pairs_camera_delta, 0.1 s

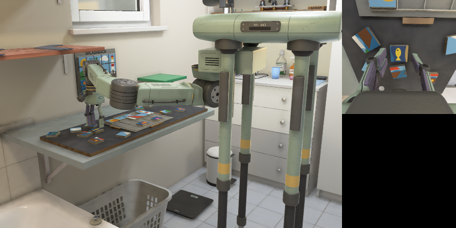R -337 39 1520, 2 96 27, 80 15 -59, 59. Base. Camera 490, -2 -96 -26

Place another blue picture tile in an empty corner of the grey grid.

position x=-1 y=+2 z=-1 rotation rx=-0.2 ry=-0.1 rz=+0.1 | base forward=+0 left=+0 turn_left=+0.0
